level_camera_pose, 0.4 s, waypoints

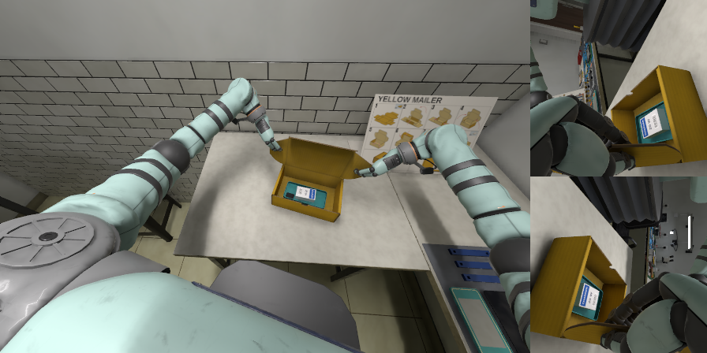R 306 460 362, -37 80 48, -82 -4 -57, 0, tips 12 34 103, 18 42 104, 5 47 105. L 33 440 458, 49 86 13, -32 4 95, 0, tips 12 -36 104, 18 -44 105, 4 -51 105. Base. Head 18 51. Camera 1460, -1 80 60, 100 1 0
R576615341463580548418496443000t500500500i500500500m500500500 L508610364549586513468504595000t500500500i500500500m500500500 B500500500 E500500

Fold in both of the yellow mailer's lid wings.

R574615338480580556405497470000t506530482i498480488m499488494 L508610361542587526442503582000t506468479i498521487m500511494
